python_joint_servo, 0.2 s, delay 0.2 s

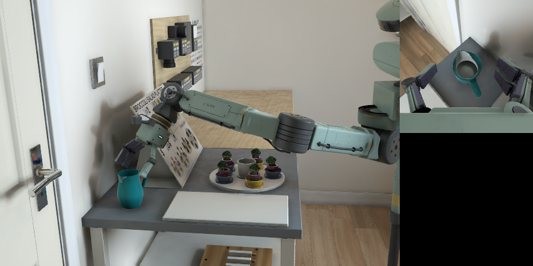R joints -42 105 85 70 115 85 -68, 955 160 108, 50 41 -76, 64 -77 0, 116. Torso joints 534. Base. Camera 647 1368 545, 9 -96 -26, -100 -8 -3
arm.servo_j([-0.729, 1.824, 1.476, 1.221, 2.016, 1.478, -1.188])
arm.gripper.move(0.116)
torso.move(0.534)
base.move(0.000, 0.000, 0.000)

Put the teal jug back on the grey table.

arm.servo_j([-0.680, 1.899, 1.438, 1.092, 1.966, 1.519, -1.090])
arm.gripper.move(0.120)
